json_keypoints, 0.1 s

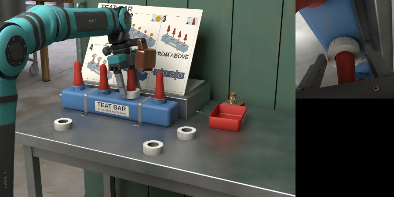R 709 39 100, -1 -24 -97, 100 -4 0, 67. Camera -518 -839 583, 79 52 -32, 55 -84 -1
{"arm": {"points": [710.1, 67.1, 216.2, 665.4, 40.2, 99.8, 751.9, 37.2, 99.4]}}

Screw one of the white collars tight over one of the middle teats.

{"arm": {"points": [692.5, 63.2, 216.9, 669.6, 16.3, 100.5, 744.6, 59.6, 100.6]}}
